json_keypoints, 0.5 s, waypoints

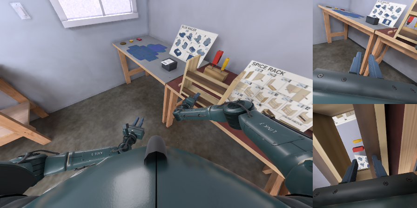R 616 -280 857, 71 -70 1, 1 0 -100, 38. L 463 102 810, 95 -24 -19, -25 -97 0, 20. Base. Head 0 49. Camera 107 0 1362, 66 0 -75, 0 -100 0
{"right": {"points": [530.0, -196.1, 856.9, 615.4, -280.2, 886.5, 616.1, -280.0, 828.4]}, "left": {"points": [349.4, 130.9, 833.1, 458.5, 82.3, 810.5, 468.5, 120.8, 810.5]}, "base": [0.0, 0.0, 0.000], "head": [-0.001, 0.850]}

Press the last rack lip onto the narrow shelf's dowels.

{"right": {"points": [513.6, -177.1, 860.2, 599.9, -260.8, 888.4, 600.1, -260.0, 830.3]}, "left": {"points": [349.5, 130.7, 833.0, 458.6, 82.1, 810.4, 468.6, 120.6, 810.4]}, "head": [-0.001, 0.849]}
